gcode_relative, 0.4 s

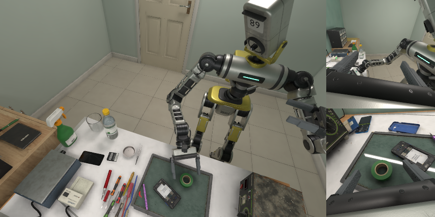R 541 -172 50, 71 39 -58, 48 -88 0, 110. L 372 84 429, -26 -96 -7, -95 27 -13, 110. Camera 848 -242 780, -67 -17 -73, -31 95 7

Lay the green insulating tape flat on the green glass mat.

T1 G91 G1 X-33.8 Y-18.4 Z48.3
